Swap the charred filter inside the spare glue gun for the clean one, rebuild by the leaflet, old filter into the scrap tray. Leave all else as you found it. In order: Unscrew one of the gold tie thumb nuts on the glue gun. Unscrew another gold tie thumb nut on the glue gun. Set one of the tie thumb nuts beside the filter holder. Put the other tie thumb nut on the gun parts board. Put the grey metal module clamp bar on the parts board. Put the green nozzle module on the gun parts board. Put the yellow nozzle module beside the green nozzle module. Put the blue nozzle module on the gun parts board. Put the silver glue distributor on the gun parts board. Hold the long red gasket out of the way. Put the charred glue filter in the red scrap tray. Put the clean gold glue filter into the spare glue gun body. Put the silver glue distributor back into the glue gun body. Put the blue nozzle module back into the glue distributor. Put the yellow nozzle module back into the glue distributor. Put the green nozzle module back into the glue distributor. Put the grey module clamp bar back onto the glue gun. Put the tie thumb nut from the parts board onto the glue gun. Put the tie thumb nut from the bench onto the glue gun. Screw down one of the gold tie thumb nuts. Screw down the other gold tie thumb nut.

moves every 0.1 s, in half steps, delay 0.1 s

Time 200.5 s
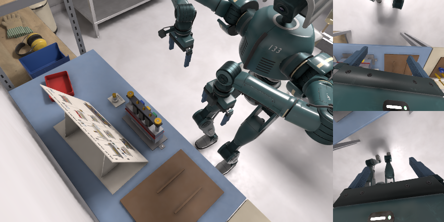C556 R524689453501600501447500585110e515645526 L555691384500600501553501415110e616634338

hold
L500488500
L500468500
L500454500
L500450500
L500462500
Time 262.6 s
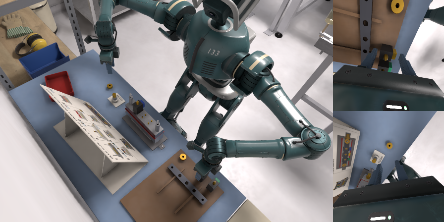C556 R449709448500600500506500600036e445662522 L550730339500600500573500568062e625666341

L464412533
L455420542
L444428549e439456489
L439436554e427452491
L435446559e422456494
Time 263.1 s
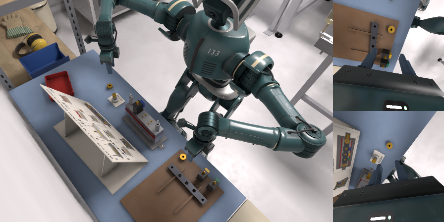C556 R449709448500600500506500600036e445662522 L536706351500600500573500568062e611655338

L430456562e416458498
L427462565
L426468567
L426474569
L424480568
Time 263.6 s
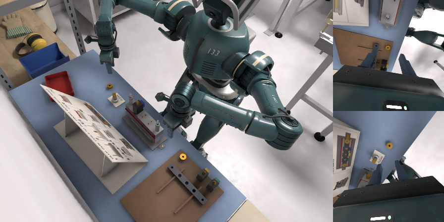C556 R449709448500600500506500600036e445662522 L517696369501600500573500568062e586645340

L423486570e409474530
L423492570e411476536
L423498570e411484541
L423504570e413492543
L424514568e413500548
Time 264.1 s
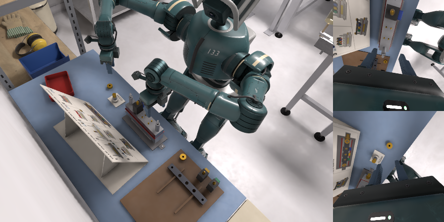C556 R449709448500600500506500600036e445662522 L496694389501600500573499568062e561640351

L429526565
L443542553
L459554537
L477560518
L494556504
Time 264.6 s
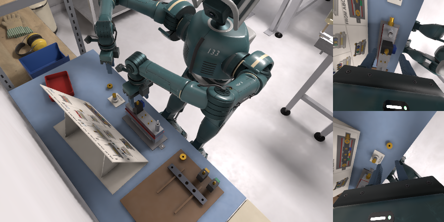C556 R449709448500600500506500600036e445662522 L483704401501600500573499568062e546643360

L501540498
L501526498499500502477
L500514500
L500506500
hold
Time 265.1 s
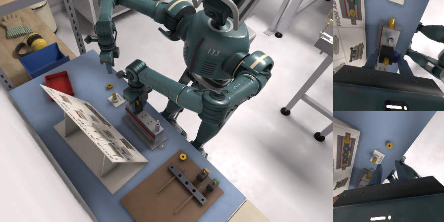C556 R449709448500600500506500600036e445662522 L482712402500600500573500568046e544648359

hold
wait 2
L500482500500500500504
L504464499
L524458497
L550466495
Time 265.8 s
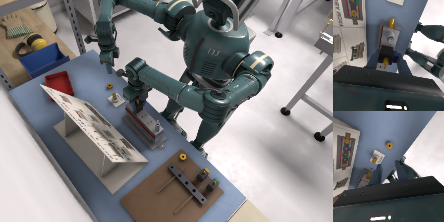C556 R449709448500600500506500600036e445662522 L483708401500600500573500568046e546645358

L577480489
L598496481e575484455
L605508473e587490452
L604516464
L599524454
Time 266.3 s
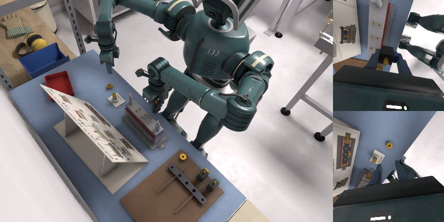C556 R449709448500600500506500600036e445662522 L507706396499600500573501568046e567642346

L591528445
L582532434
L574536425501500498500
L565538420e604536483
L557540415e597532493
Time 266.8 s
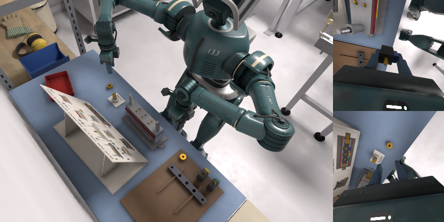C556 R449709448500600500506500600036e445662522 L528713381500600500573500568046e590650338

L548542410
L538544407
L529550409
L522554417
L513552441
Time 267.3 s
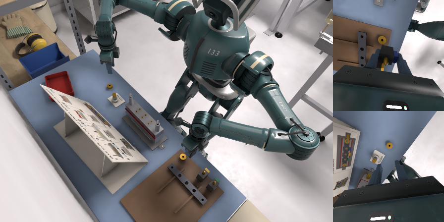C556 R449709448500600500506500600036e445662522 L540726356500600501573500568046e612660338

L506546468
L501532490500500500500
L501520498
L498508499
hold
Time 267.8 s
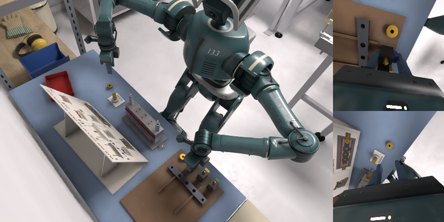C556 R449709448500600500506500600036e445662522 L542736348500600500573500568046e614665338

L500504500
hold
L500500500
hold
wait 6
L500498500500500500510
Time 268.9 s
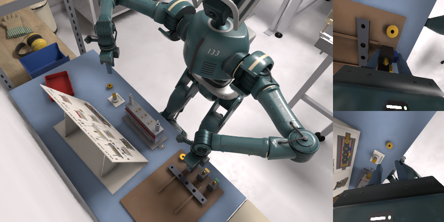C556 R449709448500600500506500600036e445662522 L541736348500600500573500568046e614665338

L500500500500500500507
L500500500500500500512
L497488501
L494466504
L485440514
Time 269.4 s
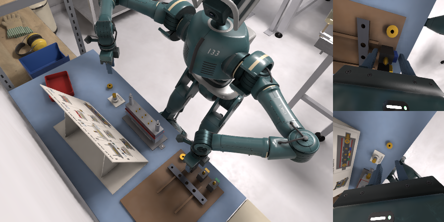C556 R449709448500600500506500600036e445662522 L541735348500600500573500568062e614664338

L471418524
L458410533
L449414540e442454498
L442420549e432448501
L437426553
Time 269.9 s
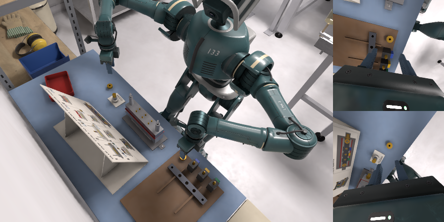C556 R449709448500600500506500600036e445662522 L531712356500600500573500568062e602653338

L431434558
L427440558
L424448562
L422458565e408462531
L419476569e408468538
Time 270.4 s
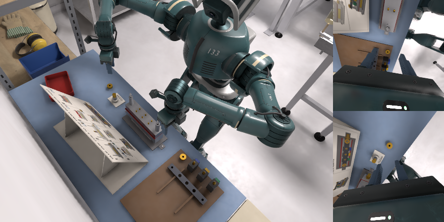C556 R449709448500600500506500600036e445662522 L512696373501600500573499568062e578642343

L417492570
L420520565
L431552558
L449580542
L469596526
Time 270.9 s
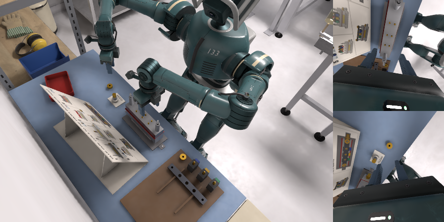C556 R449709448500600500506500600036e445662522 L491701391501600500573499568062e555644353

L484596512
L494582504e486532498
L500558500
L502538501499500502473
L500522500
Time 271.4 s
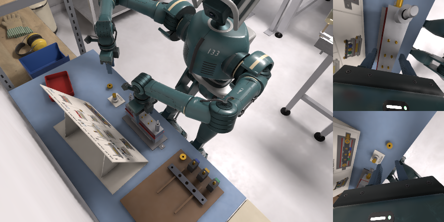C556 R449709448500600500506500600036e445662522 L488721393501600500573499568062e550651353

L500510500
hold
hold
L500482500
L501460498
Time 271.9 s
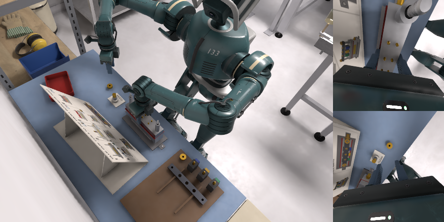C556 R449709448500600500506500600036e445662522 L488724393500600500573500568046e550652353

L500436500
L500422500
L500420500
L501424498
L500426500
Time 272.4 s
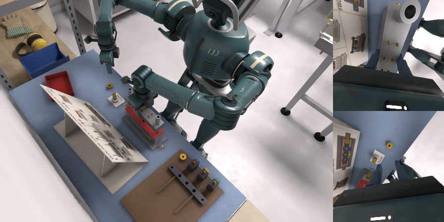C556 R449709448500600500506500600036e445662522 L488706393500600500573500568046e553644354

L501426496
L509432480
L517442459
L530466434e548490475
L537488411e557504466
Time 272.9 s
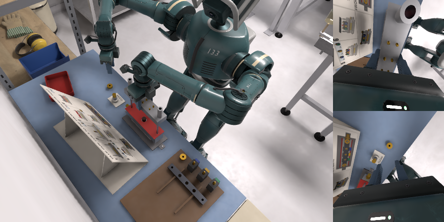C556 R449709448500600500506500600036e445662522 L490691389500600500573500568046e557639354

L542508402e563516461
L543518405501500498500e560522464
L542526408e556524470
L539530410e555526473
L539536410e552528477
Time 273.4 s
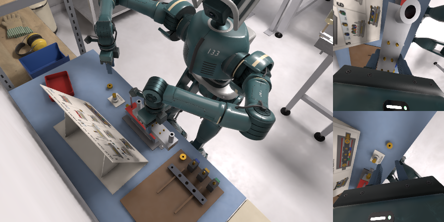C556 R449709448500600500506500600036e445662522 L502695361500600501573499568046e576645342

L539540412e548528480
L538544414e543530482
L537548417e540530486
L536554421e535530488
L533558424e528532490
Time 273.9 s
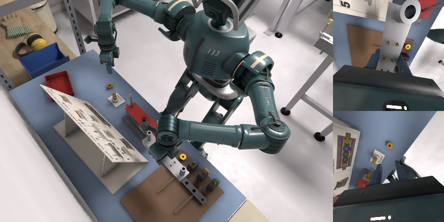C556 R449709448500600500506500600036e445662522 L512708337500600501573500568046e588654337

L531564428e521530492
L530570434
L525576447
L519578462
L511566478
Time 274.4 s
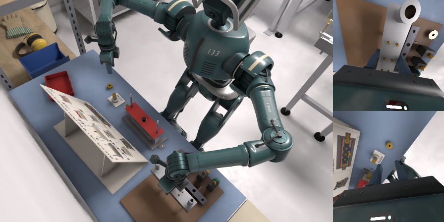C556 R449709448500600500506500600036e445662522 L519726320500600500573500568046e592661336

L505548491
L500530500
L497516501
hold
hold
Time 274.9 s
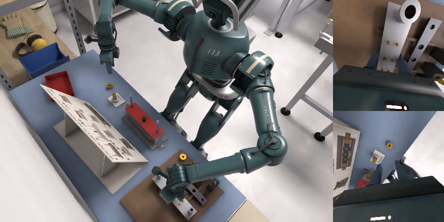C556 R449709448500600500506500600036e445662522 L520739317500600500573500568046e591667335

L501500503
hold
L500496500500500500500
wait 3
L500500500500500500510
L500500500500500500507
hold
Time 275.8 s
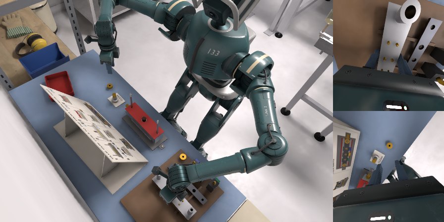C556 R449709448500600500506500600036e445662522 L520739317499600500573501568053e591667335

hold
L500500500500500500509
L500488500501500498500
L501472503501500498514
L501444511
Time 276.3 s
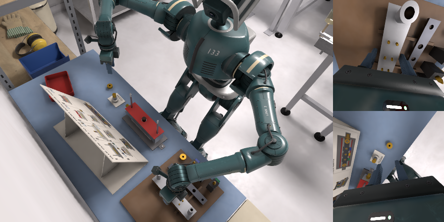C556 R449709448500600500506500600036e445662522 L520737317500600500573500568066e591667335

L500420521
L496414545
L495422570
L492438585
L487452594e492470506
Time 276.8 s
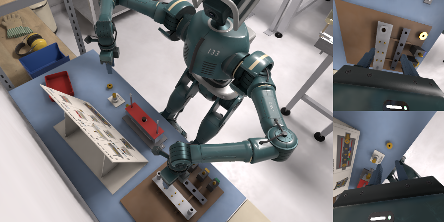C556 R449709448500600500506500600036e445662522 L519717329500600500573500568072e594659336

L478468600e479472506
L473478603e467478506
L467486603e456482507
L461494603e444484510
L454500599e432486514
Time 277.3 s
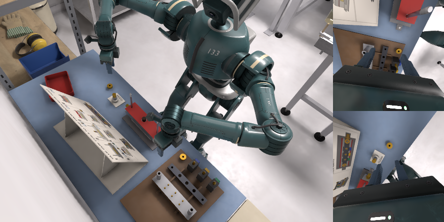C556 R449709448500600500506500600036e445662522 L513710357501600500573500568072e587653338

L448506597e424488520
L443514593
L440520588
L436528582501500503500
L436536576
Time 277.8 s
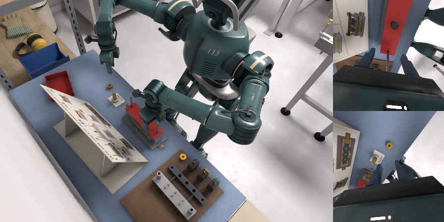C556 R449709448500600500506500600036e445662522 L496714384501600500573499568072e561651346

L448546557
L466552533
L482544515
L494530504499500502476
L500518500
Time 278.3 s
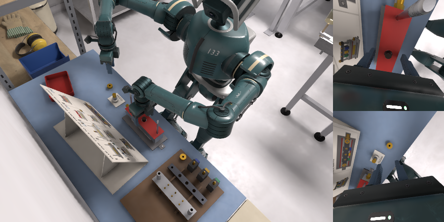C556 R449709448500600500506500600036e445662522 L488726394500600500573500568072e549657352

L503508499
L501502498
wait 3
L500502500500500500504
hold
hold
L500480500e501484503
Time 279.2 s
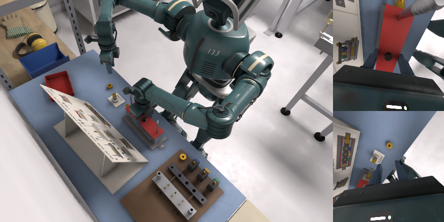C556 R449709448500600500506500600036e445662522 L488727393500600500573500568055e550657352

L500458500e505472504
L500440500
L500432500
L500428500501500498500
R500498500 L500428500
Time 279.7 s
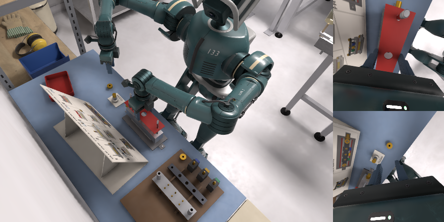C556 R449709448500600500506500600036e445662522 L488711393500600500573500568055e551649353

R500492500 L499430502
R503484497 L501432498
R514480483 L513444485
R528476465 L526456471
R541470444 L545470451
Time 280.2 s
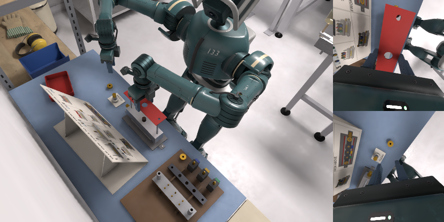C556 R451705446500600500506500600036e445661521 L490696391500600500573500568055e554643353

R552464430 L560480437
R557466426e494464414 L566488431e579500462
R560470425e501462410 L567496429e580504467
R559474422 L566500431e581512469
R559480420 L567502429e579516475
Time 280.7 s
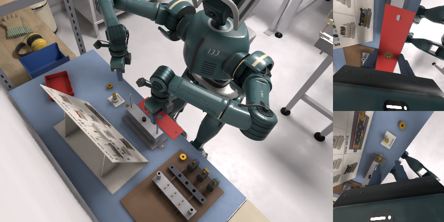C556 R465696426500600500506500600036e443653499 L506692374500600500573500568055e573643344

R560488418 L567504429e580518479
R562498419 L564506430e576520485
R559516422 L561506433e573520490
R555532425 L557506440
R548552436 L544506453
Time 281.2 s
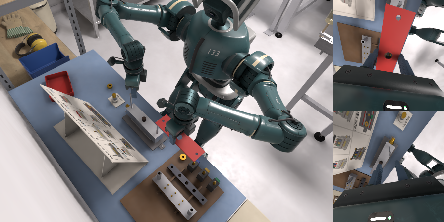C556 R481697404500600501506499600036e448648473 L524693355500600500573500568055e595648339

R538572447 L531504468
R524586464 L516502484
R513590479
R505580491
R503564499
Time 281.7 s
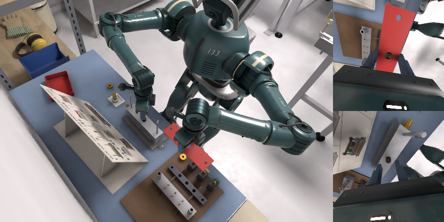C556 R489719393500600500506500600036e452659458 L529694349500600500573500568055e603651338

R500542500
R500526500500500500476
R500514500
hold
R499502502
